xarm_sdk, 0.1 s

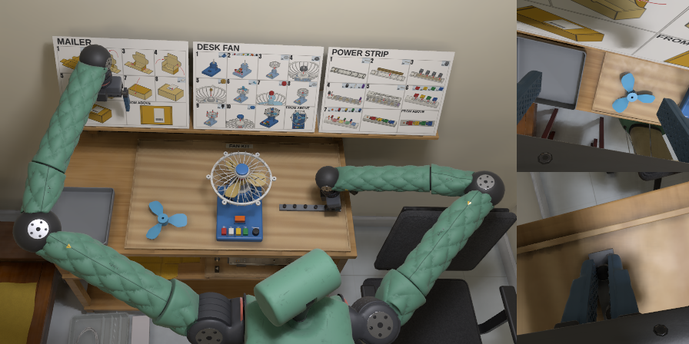R 575 -220 35, 0 -34 -94, -100 1 0, 12. L 706 585 430, 0 0 -100, 0 -100 0, 110. Camera -361 220 1762, 53 -7 -85, -2 -100 7
right.set_servo_cartesian([575.3, -220.1, 34.9, 180.0, -20.1, -90.8])
right.set_gripper_position(91)
left.set_servo_cartesian([706.0, 585.0, 429.6, 179.9, 0.1, 0.0])
left.set_gripper_position(850)

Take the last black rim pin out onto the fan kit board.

right.set_servo_cartesian([575.3, -220.1, 34.6, 179.9, -20.1, -90.7])
right.set_gripper_position(168)
left.set_servo_cartesian([706.1, 585.1, 429.5, 179.9, 0.0, 0.0])
